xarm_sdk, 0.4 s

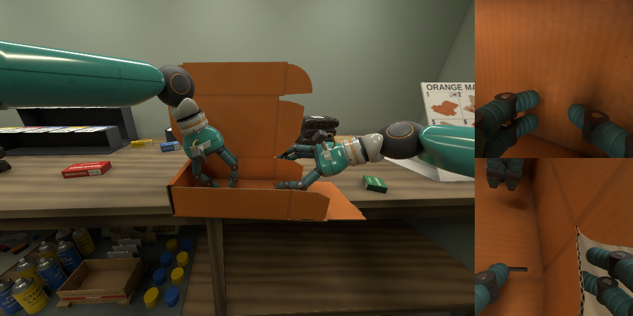R 579 -145 861, 45 75 -48, 86 -22 46, 63, tips 0 -49 146, 12 36 147, -12 26 147. L 548 20 847, 9 -34 -94, 3 94 -34, 25, tips 0 21 145, 12 -21 147, -12 -21 147. Base. Head -2 23. Camera 198 -4 1056, 92 -4 -38, -4 -100 0
right.set_servo_cartesian([579.4, -144.5, 860.6, 136.3, -48.4, 111.0])
right.set_gripper_position(426)
right.move_thumb(0.0, -49.0, 145.8)
right.move_index(11.5, 36.4, 146.7)
right.move_middle(-11.5, 26.4, 146.5)
left.set_servo_cartesian([547.7, 20.1, 846.7, -160.1, 5.4, -179.7])
left.set_gripper_position(167)
left.move_thumb(0.0, 20.9, 145.5)
left.move_index(11.5, -20.9, 146.8)
left.move_middle(-11.5, -21.0, 146.7)
base.move(0.0, 0.0, 0.0)
head.move(-2.4, 22.5)

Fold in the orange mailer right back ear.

right.set_servo_cartesian([581.2, -151.0, 858.0, 141.2, -45.9, 107.3])
right.set_gripper_position(430)
right.move_thumb(0.0, -49.6, 145.8)
right.move_index(11.5, 36.3, 146.7)
right.move_middle(-11.5, 26.1, 146.4)
left.set_servo_cartesian([548.7, 19.2, 830.2, -159.5, 5.3, -179.7])
left.set_gripper_position(288)
left.move_thumb(0.0, 37.9, 149.7)
left.move_index(11.5, -20.7, 146.8)
left.move_middle(-11.5, -21.4, 146.8)
base.move(-0.1, 0.2, 0.0)
